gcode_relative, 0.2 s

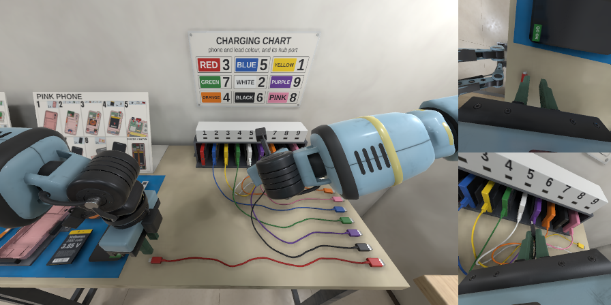R 584 -114 107, 81 -11 -57, 22 -85 48, 7. L 373 184 43, -2 0 -100, 100 -3 -2, 21. Base. Head 0 37. Camera 217 0 426, 80 0 -61, 0 -100 0

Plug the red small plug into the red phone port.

T1 G91 G1 X8.7 Y-21.2 Z0.2 A6.1 B3.3 C-3.8 S0.0
T2 G91 G1 X-16.5 Y1.7 Z-3.7 A0.0 B-0.7 C1.2 S20.7
